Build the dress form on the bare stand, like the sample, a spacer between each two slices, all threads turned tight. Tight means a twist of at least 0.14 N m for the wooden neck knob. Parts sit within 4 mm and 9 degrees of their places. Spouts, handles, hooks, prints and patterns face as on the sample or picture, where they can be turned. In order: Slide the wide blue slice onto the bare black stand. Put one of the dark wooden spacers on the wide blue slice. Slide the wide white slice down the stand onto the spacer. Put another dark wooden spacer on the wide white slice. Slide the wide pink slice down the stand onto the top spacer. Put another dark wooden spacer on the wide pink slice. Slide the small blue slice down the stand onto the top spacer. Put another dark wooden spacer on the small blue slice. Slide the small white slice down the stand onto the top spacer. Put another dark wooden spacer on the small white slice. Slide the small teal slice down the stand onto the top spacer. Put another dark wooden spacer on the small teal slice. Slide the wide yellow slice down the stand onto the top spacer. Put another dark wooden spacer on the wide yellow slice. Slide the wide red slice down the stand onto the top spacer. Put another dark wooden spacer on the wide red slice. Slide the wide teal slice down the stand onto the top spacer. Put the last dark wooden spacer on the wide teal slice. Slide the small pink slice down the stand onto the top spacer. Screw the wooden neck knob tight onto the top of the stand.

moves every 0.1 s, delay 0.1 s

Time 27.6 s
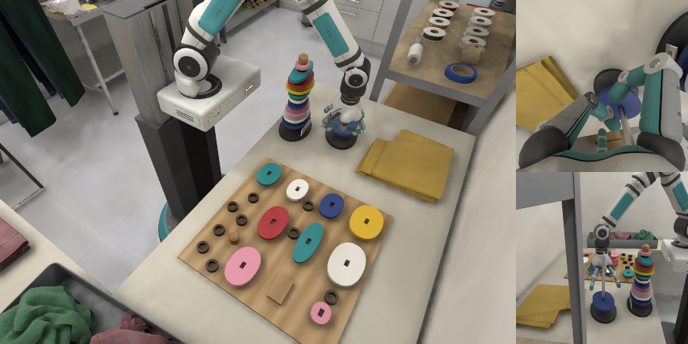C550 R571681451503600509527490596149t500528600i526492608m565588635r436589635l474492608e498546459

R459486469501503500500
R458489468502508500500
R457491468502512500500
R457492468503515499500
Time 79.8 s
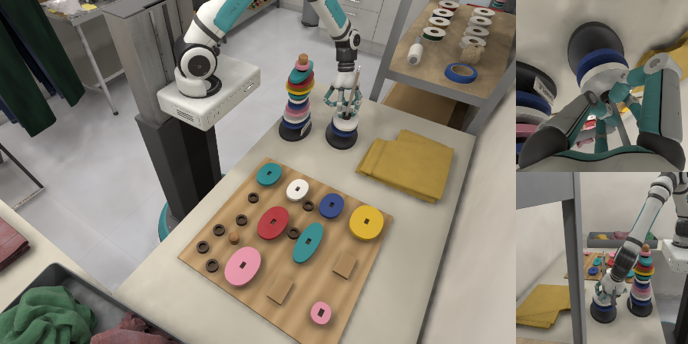C550 R581685483505590456512456411048t500527606i526492608m522526648r477527649l474492608e509556488

Rt500501481m510514503r490514502
Rt500501485m511514501r489514501
Rt500501497m511514500r489514500
Rt500500508m510515499r490515499
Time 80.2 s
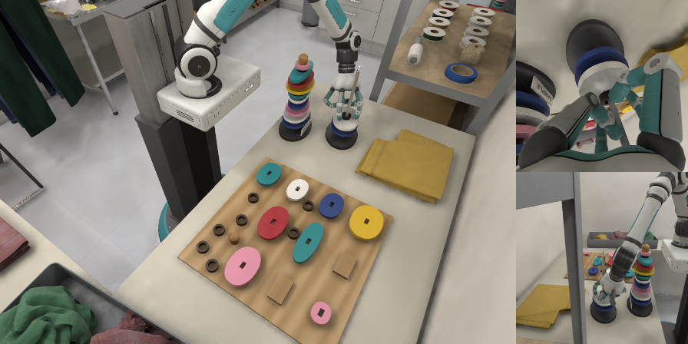C550 R582685482505590457512457411073t500528588i526492608m532541651r467542651l474492608e509556488

Rt500500512m509515498r491516498
R499499500t500498514m508515497r492514497
Rt500496517m507512498r494511498
Rt500495516m505508498r495508498
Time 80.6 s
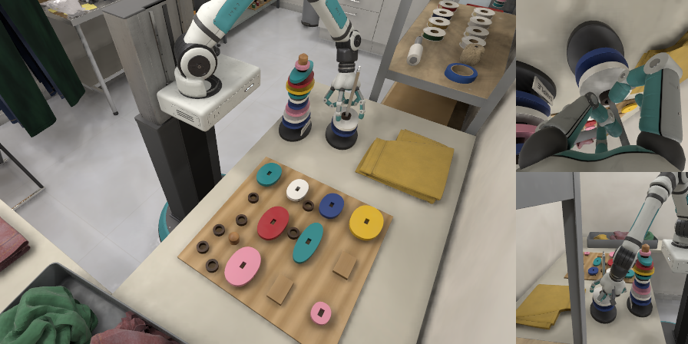C550 R582685483505590457512457411101t500529595i526492608m544558650r455559649l474492608e509556488

Rt500496511m504506499r497506499
Rt500498507m504505499r497505499
R499499497t500501500r497504499
R499494499t500504494m503504499r497504499
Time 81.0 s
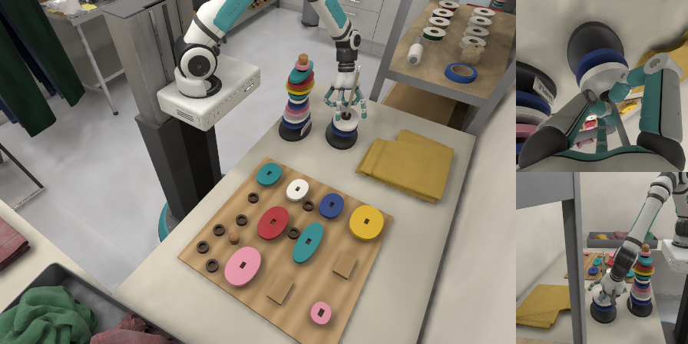C550 R582685483505590457512456411113t500525606i526492608m550568648r450568648l474492608e509556488

R498488500t500507487m503504499r497504499
R498481503t500508482
R498474506t500506482
R497463510t500500496
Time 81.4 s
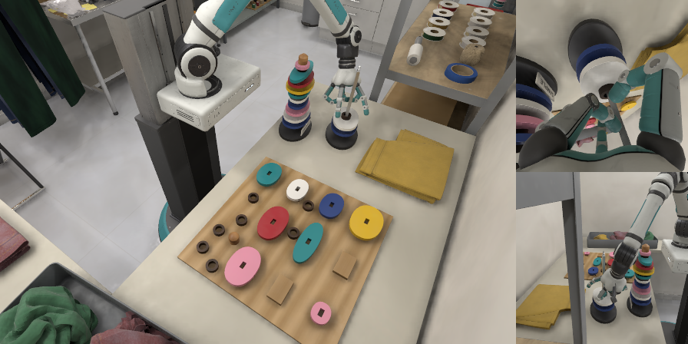C550 R581680484505590457512457411125t500531596i526492608m554573647r447573646l474492608e507554488

R496455512t500496507m500501500
R495450510t500495512r500501500
R494448506
R493447500t500498504
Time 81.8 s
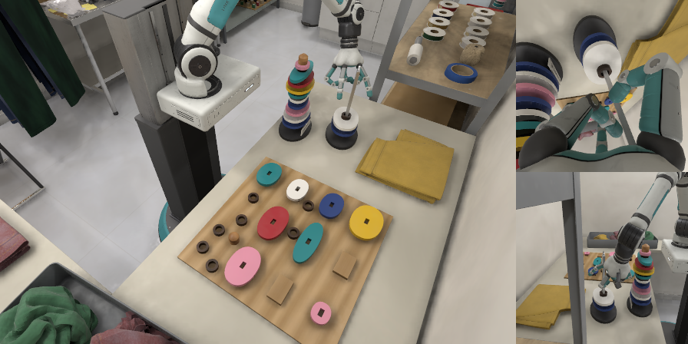C550 R580662488505590457512457410125t500530596i526492608m554574646r446573646l474492608e498547487

R491449493t500499502
R489453483
R486458474500501501500
R482467465501503501500
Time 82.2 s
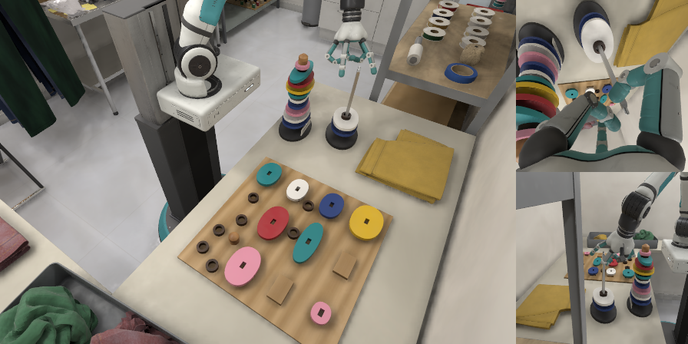C550 R577640485506590458512457410125t500528600i526492608m554574646r446574646l474492608e486540482

R479476459502505501500
R477484456503506500500
R474490455504507500500
R472495455504508500500
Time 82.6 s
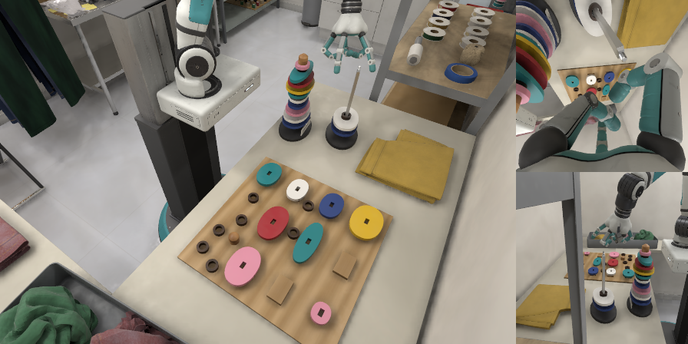C550 R568629468502592461506461408125t500528600i526492608m554574646r446574646l474492608e473534474

R471498456503508500500
R469501457503508500500
R468504457504508500500
R469506458504508500500
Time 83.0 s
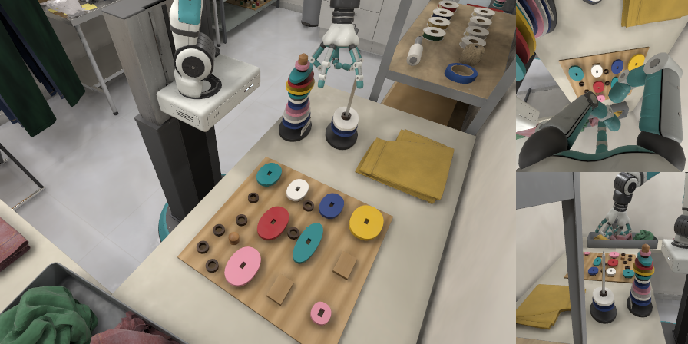C550 R555628449498594466495466406125t500528600i526492608m554574646r446574646l474492608e461532470

R469508458504508500500
R469511459504507500500
R470513459503507500500
R471515459503508499500
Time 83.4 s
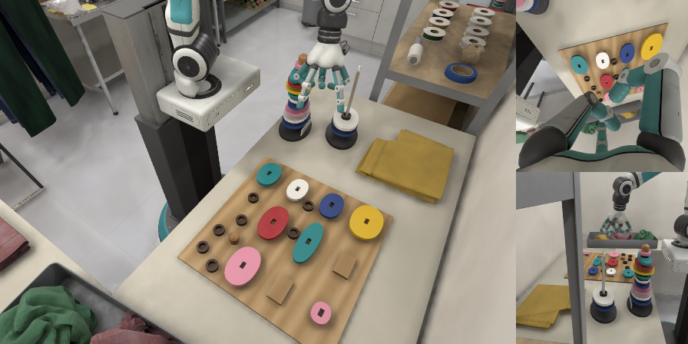C550 R541632431495596474484473405125t500528600i526492608m554574646r446574646l474492608e454531469

R471516458503508499500
R472518458504508499500
R473519458504508499500
R475520458503508499500
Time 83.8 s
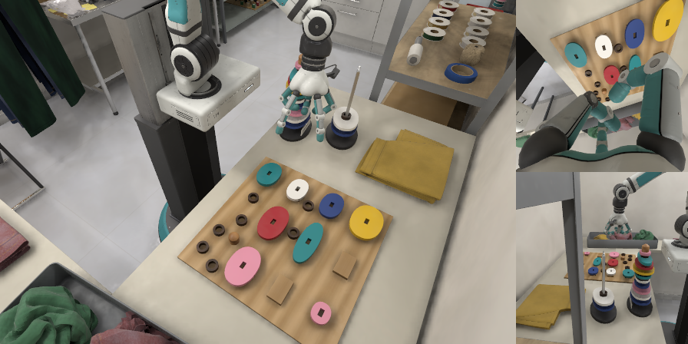C550 R529640413494598480472479406125t500528600i526492608m554574646r446574646l474492608e453531468

R476521459503508499500
R476522459503507498500
R476523459503507498500
R477524459503508498500
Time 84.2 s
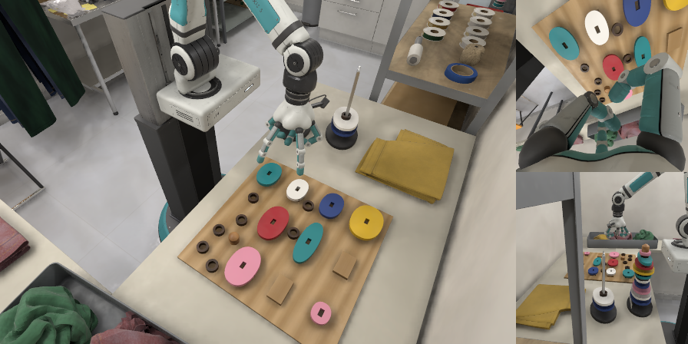C550 R518649395494599487460486409125t500528600i526492608m554574646r446574646l474492608e459532461

R479525459503508498500
R479526460502507499500
R479528461502507499500
R480529462502505498500
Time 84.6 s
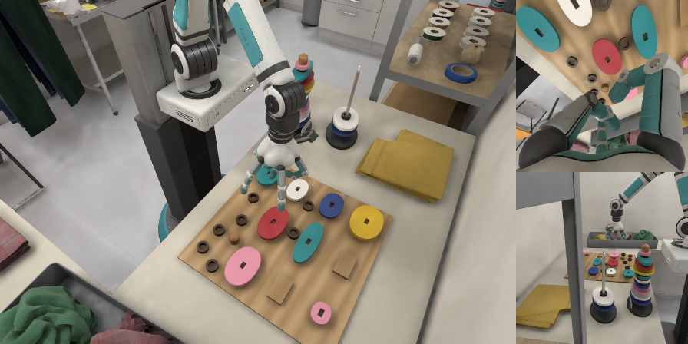C550 R508661377496600493449492414125t500528600i526492608m554574646r446574646l474492608e466536447

R482530463501503499500
R483532465500502500500
R484534468
R487533475
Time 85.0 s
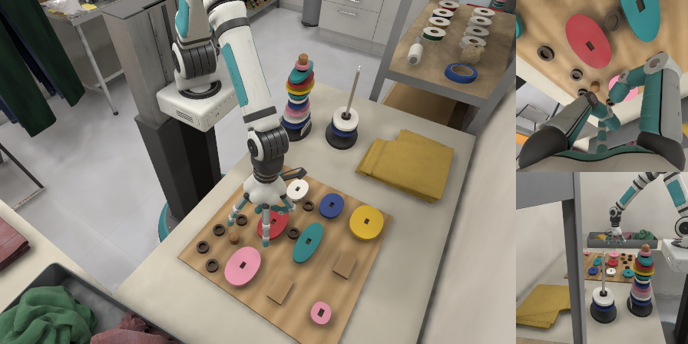C550 R500675360497600497444495417125t500528600i526492608m554574646r446574646l474492608e470543429

R491529483
R495521492
R498514497
R499507500
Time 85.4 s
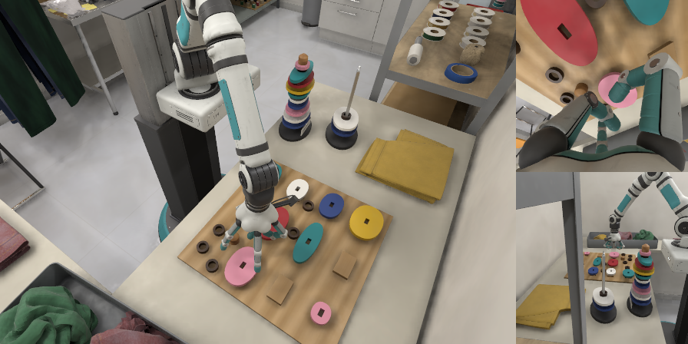C550 R496688351497600497444495417125t500528600i526492608m554574646r446574646l474492608e471551418

hold
R500499501
hold
hold
hold
